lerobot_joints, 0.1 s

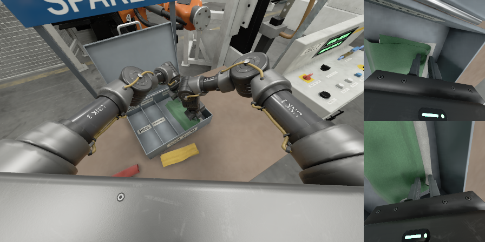R joints 85 -6 -124 72 -69 -7 -44, 552 -78 848, 18 -25 -95, 56 -77 31, 20. L joints 78 -9 -128 27 -41 26 1, 700 28 848, 18 -25 -95, 56 -77 31, 20. Torso joints 813. Base. Head 2 58. Camera 119 3 1494, 53 2 -85, 4 -100 0
{"right_j1.pos": 84.9, "right_j2.pos": -6.3, "right_j3.pos": -124.4, "right_j4.pos": 72.0, "right_j5.pos": -69.0, "right_j6.pos": -7.4, "right_j7.pos": -44.0, "right_grip.pos": 18, "left_j1.pos": 78.0, "left_j2.pos": -9.3, "left_j3.pos": -128.1, "left_j4.pos": 27.0, "left_j5.pos": -40.6, "left_j6.pos": 25.8, "left_j7.pos": 1.5, "left_grip.pos": 18, "t1.pos": 812.8, "forward.pos": 0.0, "left.pos": 0.0, "turn_left.pos": 0.0, "pan.pos": 2.1, "tilt.pos": 58.0}

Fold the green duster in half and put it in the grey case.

{"right_j1.pos": 85.0, "right_j2.pos": -6.2, "right_j3.pos": -124.7, "right_j4.pos": 72.2, "right_j5.pos": -69.1, "right_j6.pos": -7.9, "right_j7.pos": -43.8, "right_grip.pos": 21, "left_j1.pos": 77.4, "left_j2.pos": -10.9, "left_j3.pos": -130.0, "left_j4.pos": 23.8, "left_j5.pos": -40.1, "left_j6.pos": 28.2, "left_j7.pos": 2.0, "left_grip.pos": 20, "t1.pos": 812.8, "forward.pos": 0.2, "left.pos": 0.0, "turn_left.pos": 0.0, "pan.pos": 2.2, "tilt.pos": 58.1}
